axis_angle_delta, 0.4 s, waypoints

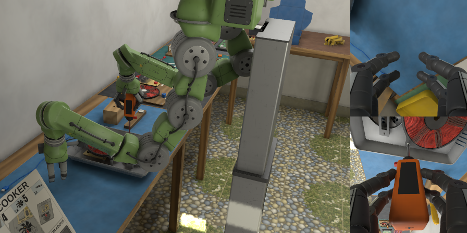R 431 -153 208, 8 -33 -94, 98 21 1, 34, tips 19 -25 145, 18 26 145, -18 26 145, -18 -25 146. L 476 308 160, 20 -21 -96, -61 74 -29, 30, tips 19 23 147, 18 -23 147, -18 -23 146, -18 23 147. Base. Camera -193 1188 925, 27 -85 -46, -94 -33 6

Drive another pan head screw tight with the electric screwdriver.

right position: 0.0 0.1 1.1; rotation: 0.46 -0.75 -0.47 0.3; gripper: 1.9; thumb: 0.0 3.9 -2.2; index: 0.1 -5.3 -3.9; middle: 0.1 -5.4 -3.7; ring: 0.1 5.2 -3.3
left position: 0.0 0.0 0.0; gripper: 3.0; thumb: 0.0 -0.1 0.0; index: 0.0 0.0 0.0; middle: 0.0 0.0 0.0; ring: 0.0 -0.1 0.0
base: 0.0 0.0 0.0
